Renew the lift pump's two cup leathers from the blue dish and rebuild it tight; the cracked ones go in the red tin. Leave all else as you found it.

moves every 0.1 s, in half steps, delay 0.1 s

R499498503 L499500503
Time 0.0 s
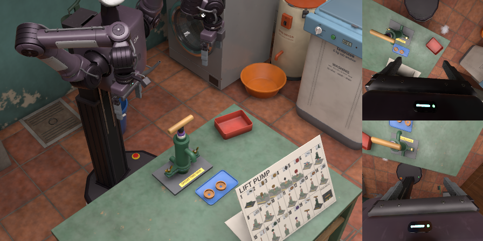C545 R440774534500600500452500412110e366712552 L515767595500600500548500588110e474707663

B502502494
B506506480
L500498504 B511510462
L503500505 B515514449
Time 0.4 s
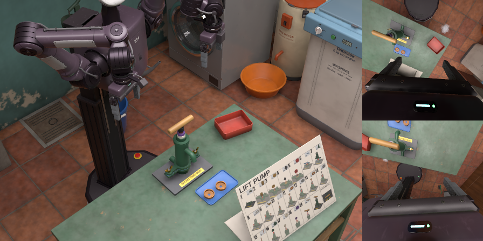C545 R437774533500600500447501415110e364712555 L514767589500600500553500585110e478707659

B516515444
B515514447
B513512457
B508508473
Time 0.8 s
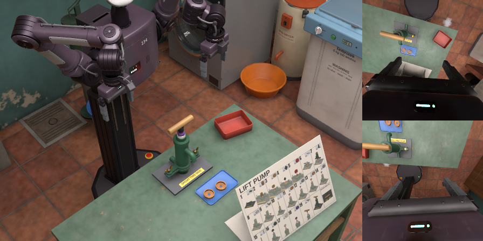C545 R430774531500600501434500425110e360712565 L515767575500600500566500575110e489707649

hold
hold
hold
hold
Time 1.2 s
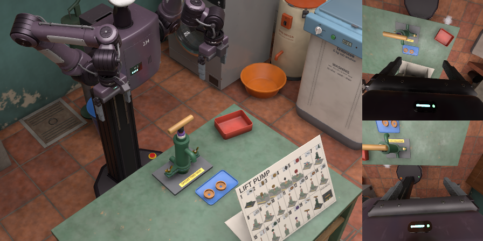C545 R428774532500600500433501426110e360712566 L514767574500600500567500574110e490707649

R504500503
hold
hold
hold
